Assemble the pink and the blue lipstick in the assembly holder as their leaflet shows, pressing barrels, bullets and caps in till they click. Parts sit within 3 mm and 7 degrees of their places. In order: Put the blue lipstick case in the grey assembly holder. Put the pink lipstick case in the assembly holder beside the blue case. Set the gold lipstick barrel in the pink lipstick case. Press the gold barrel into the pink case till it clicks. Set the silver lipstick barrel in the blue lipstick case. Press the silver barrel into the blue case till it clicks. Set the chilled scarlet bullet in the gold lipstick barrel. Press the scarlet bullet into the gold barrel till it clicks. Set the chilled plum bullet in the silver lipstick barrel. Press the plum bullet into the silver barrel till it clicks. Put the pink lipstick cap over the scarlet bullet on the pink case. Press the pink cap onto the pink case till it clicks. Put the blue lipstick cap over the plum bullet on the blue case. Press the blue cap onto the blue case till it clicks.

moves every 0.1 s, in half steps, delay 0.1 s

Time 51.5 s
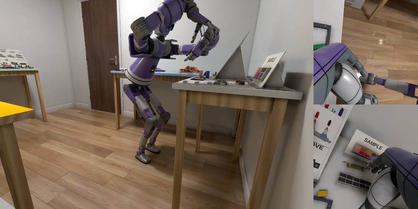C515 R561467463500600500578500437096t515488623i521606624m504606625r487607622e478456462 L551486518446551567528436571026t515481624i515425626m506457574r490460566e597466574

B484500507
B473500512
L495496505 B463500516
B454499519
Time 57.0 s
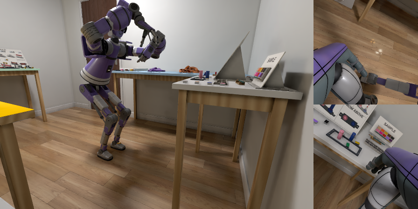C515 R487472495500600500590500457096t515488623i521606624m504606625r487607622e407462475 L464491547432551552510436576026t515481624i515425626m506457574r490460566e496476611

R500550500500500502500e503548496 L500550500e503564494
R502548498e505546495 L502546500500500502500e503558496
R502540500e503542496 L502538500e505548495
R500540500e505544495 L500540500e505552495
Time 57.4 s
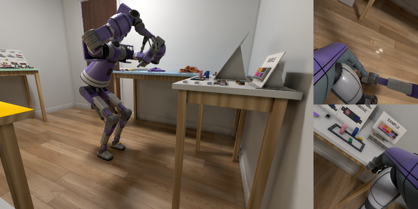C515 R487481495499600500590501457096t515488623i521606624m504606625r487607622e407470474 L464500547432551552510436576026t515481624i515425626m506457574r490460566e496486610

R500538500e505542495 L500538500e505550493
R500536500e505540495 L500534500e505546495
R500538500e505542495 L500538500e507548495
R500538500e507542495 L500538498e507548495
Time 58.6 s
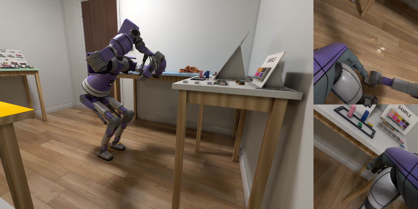C515 R487507495499600500590501457096t515488623i521606624m504606625r487607622e412499470 L464526547431551552510436576026t515481624i515425626m506457574r490460566e501520607

R500536498e509542495 L502536500e511546495
R500540500e509546493 L500542500e511552493
R500542500e509546493 L500542500e511554493
R500542500e511548493 L500542500e511554493
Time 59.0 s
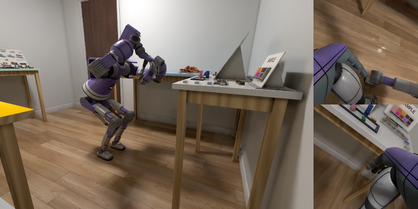C515 R487517495499600500590500457096t515488623i521606624m504606625r487607622e414512468 L465536547432551552510436576026t515481624i515425626m506457574r490460566e504534605

R500542500e511548495 L500542500e509552493
R500536502e509542495 L500538500e509548493
R498538500e509542495 L498538502e509548493
R498536500e507542495 L500538502e509546495
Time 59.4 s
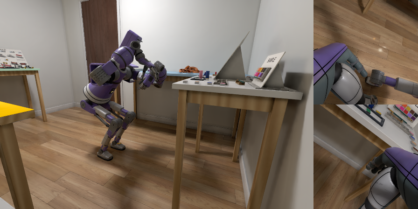C515 R487526495499600500590500457096t515488623i521606624m504606625r487607622e416522467 L464545547432551552510436576026t515481624i515425626m506457574r490460566e506545604

R500536500e507540495 L500536500e509544495
R500538502e507542495 L500538500e507544495
R500534502500500500500e505538495 L500534500e505540495
R498534502e503536496 L498536500500500498500e505540495
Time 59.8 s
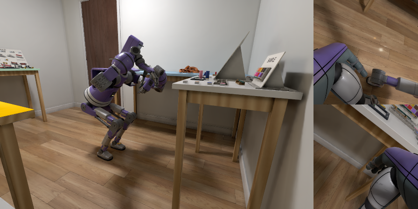C515 R487533495500600500590500457096t515488623i521606624m504606625r487607622e418528466 L464552547431551552510436576026t515481624i515425626m506457574r490460566e508552603

R498532500e503534496 L498532500e505536495
R500528500500500500500e506532497 L500528500e503532496
R500520500e504522498 L500520502e502524498
R500512502e500512498 L500512502
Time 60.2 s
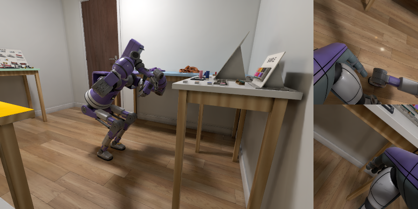C515 R486540495500600500590500457096t515488623i521606624m504606625r487607622e419537465 L464560547432551552510436576026t515481624i515425626m506457574r490460566e509561602

Re502508500 L500506500
R500504500
R500502500
hold
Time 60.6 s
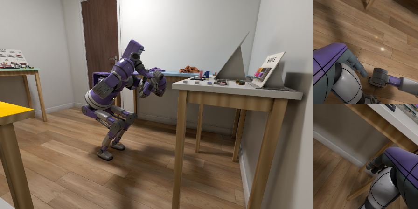C515 R486541495500600500590500457096t515488623i521606624m504606625r487607622e419537465 L464560547432552552509436576026t515481624i515425626m506457574r490460566e509562602

hold
L505516511498502502500e507504521
L513536527494506503500e512510547
L523554539490508503500e517506572
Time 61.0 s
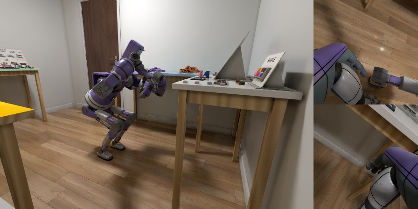C515 R486541495500600500590500457096t515488623i521606624m504606625r487607622e419538465 L465564550432552552512437577026t515481624i515425626m506457574r490460566e510562607

L526564547487510506500e517502587
L531574557485510506500e505522592
L534582562485512506500e490544586
L534586564485512506500
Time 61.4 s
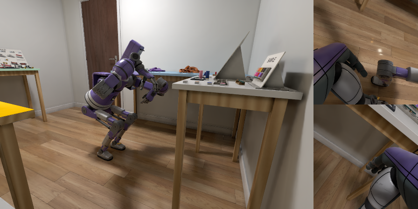C515 R486541495500600500590500457096t515488623i521606624m504606625r487607622e419538465 L472579561434555552520446582026t515481624i515425626m506457574r490460566e511567625

L536586564483512506500
L536584562483514506500
L536588564485514506500
L534586564485512506500
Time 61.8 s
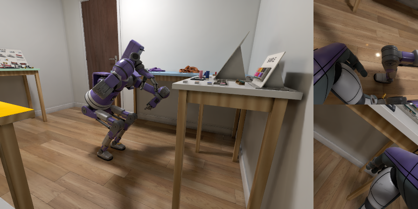C515 R486541495500600500590500457096t515488623i521606624m504606625r487607622e419538465 L480598574436558551531458585026t515481624i515425626m506457574r490460566e506576641

L534586566483512506500
L534586564483514506500
L530588563484514504500
L521590560484514504500e478514531
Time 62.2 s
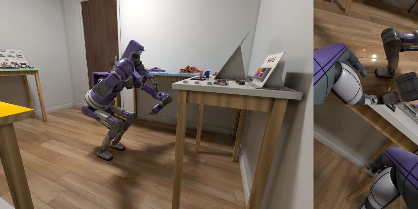C515 R486541495500600500590500457096t515488623i521606624m504606625r487607622e419538465 L486614586438560550539469587026t515481624i515425626m506457574r490460566e501580650

L511596559485514506500e477516527
L496598551485512506500e474522519
L482602547483512506500
L466598538482514504500
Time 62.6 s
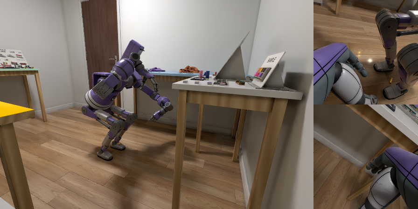C515 R486541495500600500590500457096t515488623i521606624m504606625r487607622e419538465 L487635598439563548548482586026t515481624i515425626m506457574r490460566e496584656

L453596530484514504500
L440592521485512506500
L431588516485512506500
L427584513484512504500
